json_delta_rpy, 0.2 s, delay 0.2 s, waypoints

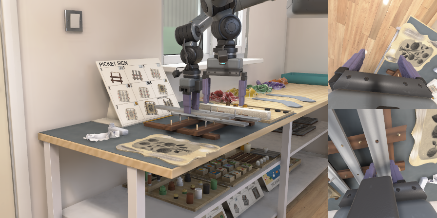R 424 5 92, 0 0 -100, 43 90 -1, 42. L 278 306 182, 0 0 -100, 98 -18 0, 94. Base. Camera 195 1369 354, 24 -95 -19, -97 -24 0

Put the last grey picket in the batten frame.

{"right": {"position": {"x": -0.5, "y": 0.1, "z": -9.0}, "rotation": {"roll": 0.6, "pitch": -0.1, "yaw": -0.3}, "grip": 0.32}, "left": {"position": {"x": -0.9, "y": -0.3, "z": 0.0}}, "base": {"forward": 0.1, "left": -0.1, "turn_left": 0.0}}
